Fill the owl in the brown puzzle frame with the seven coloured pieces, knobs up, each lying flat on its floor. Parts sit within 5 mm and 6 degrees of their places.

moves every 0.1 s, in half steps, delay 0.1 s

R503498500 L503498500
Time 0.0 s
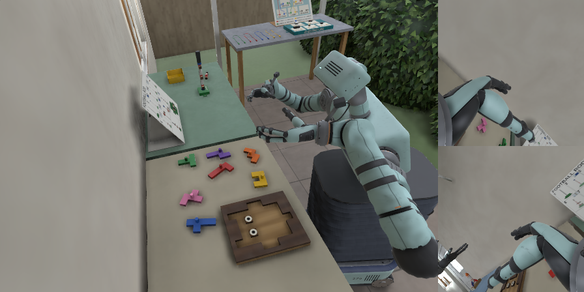C539 R533645500513484402401489489081t513490603i518589604m503590605e600703572 L527604399438493578578484561081t513510603i518411604m503411605e594642321

R503492500 L504492499
R506480500e503478503 L507482499e511482500
R506470500500500503500e509462503 L508470500500500503500e520466500
R508460500e511454500 L511458500e525450500
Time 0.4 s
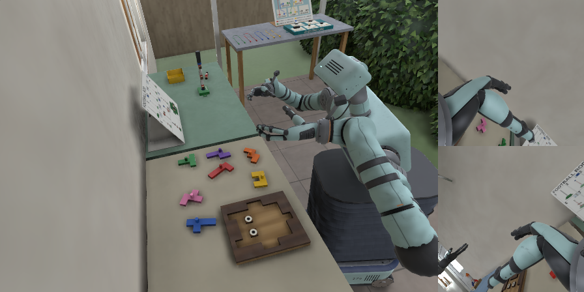C539 R533642500513485402401489489081t513490603i518589604m503590605e600701573 L528601399438492578578484561081t513510603i518411604m503411605e595641321

R506452500e507448499 L508454500e530440501
R503446500e506440500 L504446499e534428503
R501450501e507444499 L501450499e534430503
R501454501e506450497 L503454500e531432503
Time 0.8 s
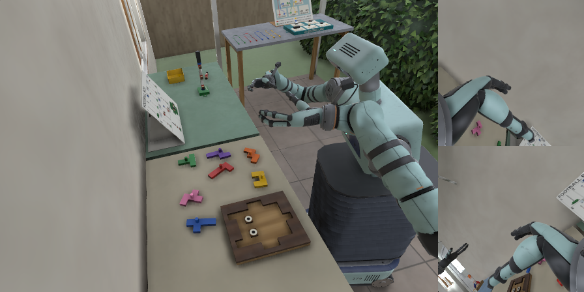C539 R535631500513484402401488488081t513490603i518589604m503590605e602689573 L529590399438492578578485561081t513510603i518411604m503411605e602627321

R501460499e506456494 L501460499e524442501
R501460499e506456494 L503460497e516450501
R501462501e507458493 L503462497e506458500
R503460500e507456493 L503460497e500464500
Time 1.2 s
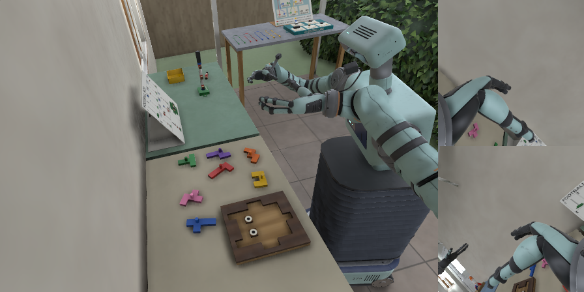C539 R534622500513484402401488488081t513490603i518589604m503590605e604678572 L529581399438492578578485561081t513510603i518411604m503411605e607614322

R501458499e506454494 L501458499e494466500
R500458500e504454496 L501458499e493468501
R501458501e504456496 L503460500e492470503
R501462501e504458493 L501464501e493470501
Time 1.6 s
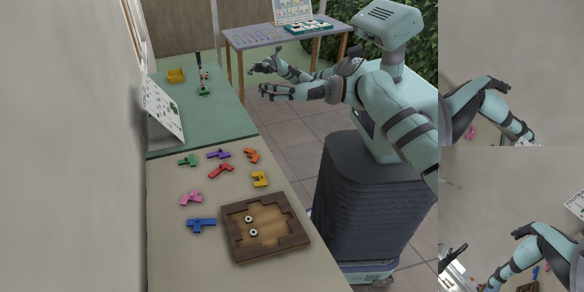C539 R534613500513484402401488488081t513490603i518589604m503590605e605668571 L529572399438492578578485561081t513510603i518411604m503411605e607605322

R500460500e504456493 L500460500e494468503
R501458499e503454494 L501458499e494466503
R501458499e503456494 L501460499e496468501
R500460500e503458494 L500462500e494468503
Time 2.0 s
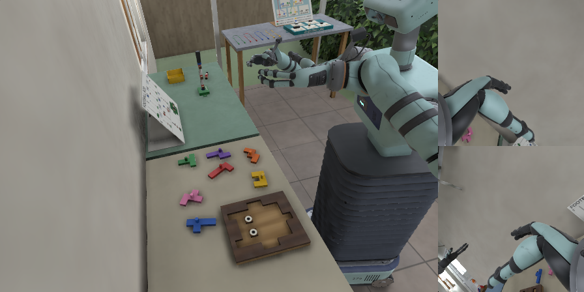C539 R534604500513484402401488488081t513490603i518589604m503590605e606658570 L529563399438492578578485561081t513510603i518411604m503411605e606598322

R500460500e504456496 L500460500e494468503
R500464500e506458494 L499464499e497468503
R500474500501500499500e508466491 L499474499e501470501
R500484500e506480494 L500482500500500497500
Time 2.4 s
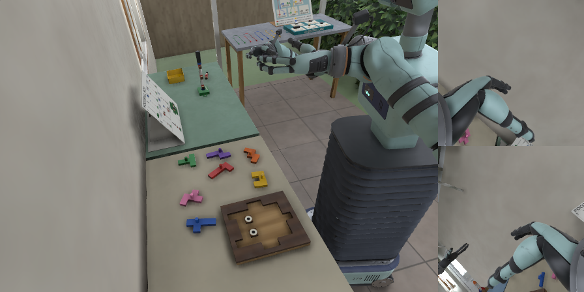C539 R534597500513484402401488488081t513490603i518589604m503590605e607649569 L528557399438492578578484561081t513510603i518411604m503411605e606590323

Re501492499 L500494500
R500498500 L500498500500500500500
hold
hold
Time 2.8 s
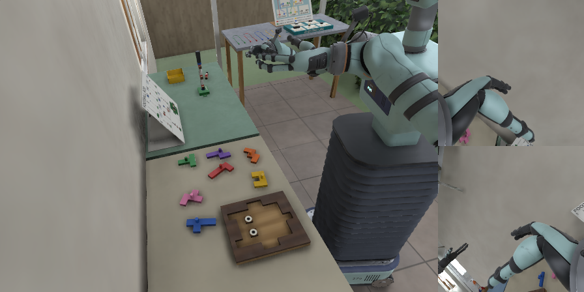C539 R533596500513485402401489488081t513490603i518589604m503590605e608646568 L527555399438493578578483561081t513510603i518411604m503411605e606588323

hold
B501501501
B509504509
B521510522
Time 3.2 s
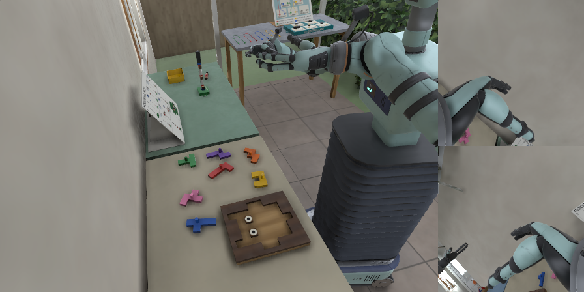C539 R533596499514485402401488488081t513490603i518589604m503590605e608646568 L528555398437493578578484561081t513510603i518411604m503411605e606588323

B534517534
R483502489500500497500 B543522543
B547525548
B547525548
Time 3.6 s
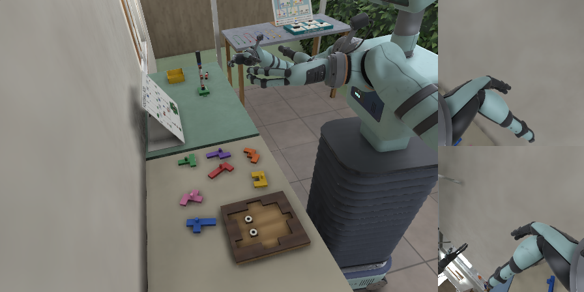C539 R512596478524484404403489477081t513490603i518589604m503590605e582646556 L518555377429493570570484569081t513510603i518411604m503411605e605588312

R511492500 B543523544
B533517534
B520510521
hold
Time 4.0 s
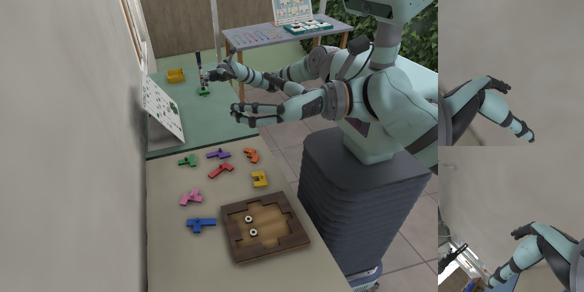C539 R493596452535485408406490466081t513490603i518589604m503590605e552646538 L510556352422493562562483577081t513510603i518411604m503411605e606588298

hold
hold
hold
hold
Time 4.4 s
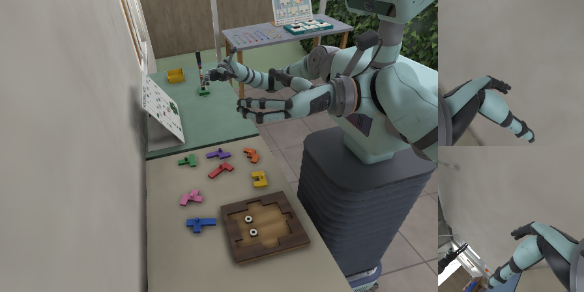C539 R494596452536484408407489465081t513490603i518589604m503590605e549646535 L513554353421493561561484578081t513510603i518411604m503411605e606587297

hold
hold
hold
hold
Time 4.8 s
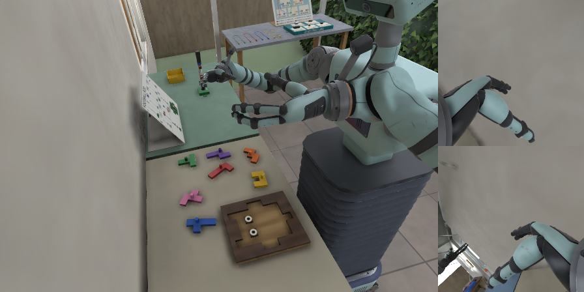C539 R492596450536484408407489465081t513490603i518589604m503590605e549646535 L511555351421493561561483578081t513510603i518411604m503411605e605588297

hold
R500500500 L500500500
R499512499e497512500 L497512497e493516499
R499528499e496528504 L497530497e491534497
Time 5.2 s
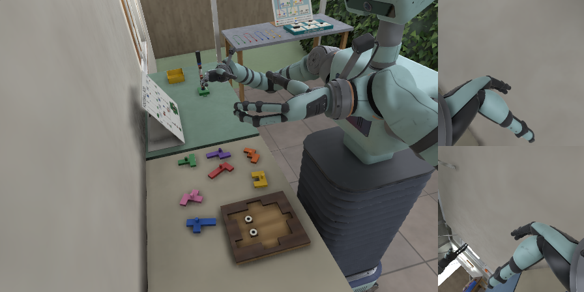C539 R492596451536484408407489465081t513490603i518589604m503590605e549646535 L511555351421493561561484578081t513510603i518411604m503411605e605588297

R499542499e496542504 L499544499e493544496
R500550500500500500500e499548501 L500548500500500500500e496546496
R501546501e499546504 L501544501e496542496
R504536501500500500500e494540506 L504536501500500500500e496538496
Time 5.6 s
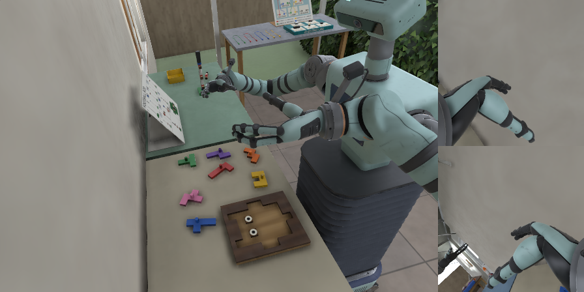C539 R492608451536484408407490465081t513490603i518589604m503590605e549655536 L510566351421493561561483578081t513510603i518411604m503411605e605597296

R504532501e493540504 L506534500e497536497
R504532501e493540504 L507532501e497536497
R506526500e490534507 L507524501e496534499
R507510501e489522509 L509510503e496524499
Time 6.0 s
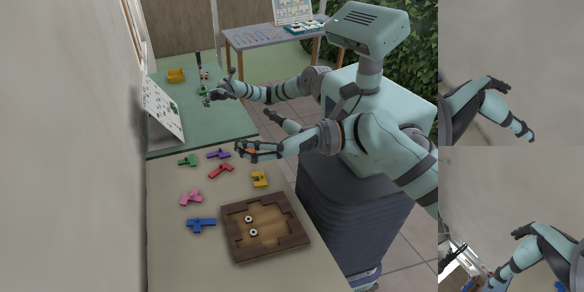C539 R492616451536484408407490465081t513490603i518589604m503590605e548664537 L510575351421493560561483578081t513510603i518411604m503411605e604605295

Re492508503 L509498503500500503500e497508500
hold
R504496501499500501500
L503500500
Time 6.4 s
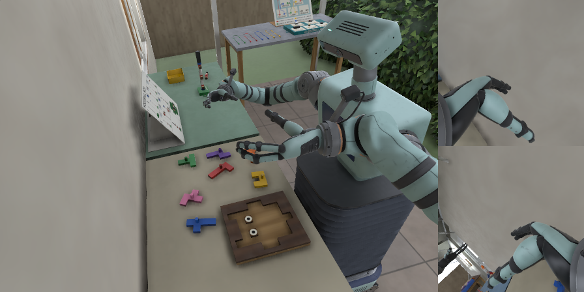C539 R492616451536485408407490465081t513490603i518589604m503590605e546666539 L511575351421492560561484578081t513510603i518411604m503411605e604608295

hold
Rm500499500
Ri498500500m500487500
Ri497500500m500460488
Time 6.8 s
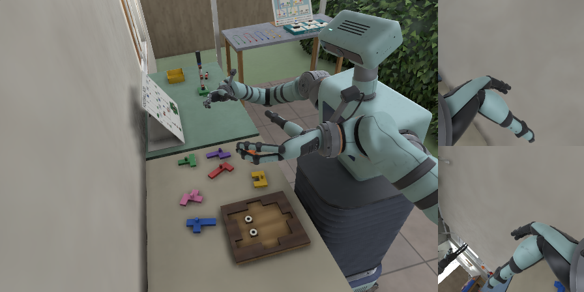C539 R492616451536484408407489465081t513490603i518589604m503589605e546667538 L511575351421492560561484578081t513510603i518411604m503411605e604608295

Ri496500500m501453471
Rm502463460
Ri498500500m502483468
hold
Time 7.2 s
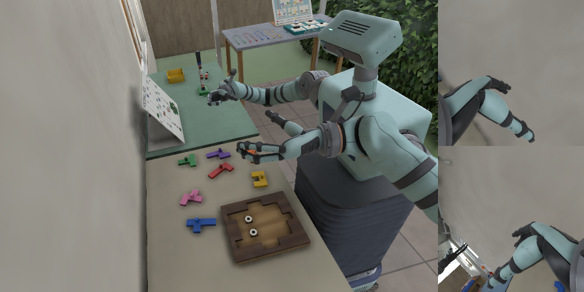C539 R492616451536484408407489465062t513490603i514589604m505539573e546667538 L511575351421492560561484578081t513510603i518411604m503411605e604608295

hold
Rm500499498
R501506507503506500500t500505501i500495501
R497524514509516503500t500511501i500489501
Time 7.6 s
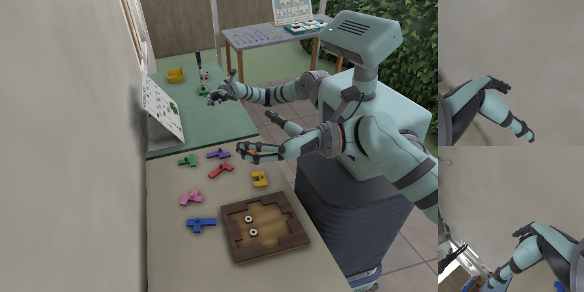C539 R492617451535485408407489466061t513490603i513589604m505537563e546667538 L511575351421492560561484578081t513510603i518411604m503411605e604608295

R490544524514528503500t500512501i500489501
R485556533518538501500t500513500i500488500
R482558533521540501500t500512500i500487500
R480554528521538498500t500512500i500487500e536426552
